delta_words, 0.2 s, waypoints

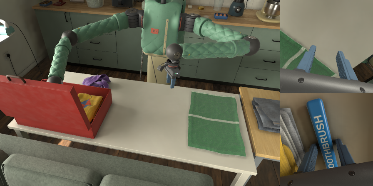R -480 916 943, 0 100 0, -98 0 21, 41. L 184 728 974, 0 100 0, -31 0 95, 45. Base. Camera 1739, 0 64 77, 100 -1 0

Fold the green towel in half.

R up 6 near 1 open 1 L right 0 B500500500
